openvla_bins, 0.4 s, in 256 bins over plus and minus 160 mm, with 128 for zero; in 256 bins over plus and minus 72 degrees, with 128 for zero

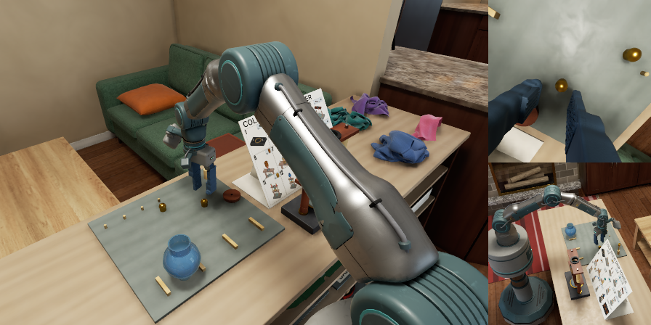R -143 73 1007, 0 83 56, -85 -29 43, 38. Base. Camera 713, 0 -83 -56

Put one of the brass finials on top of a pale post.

127 145 140 128 128 128 107 128 128 128
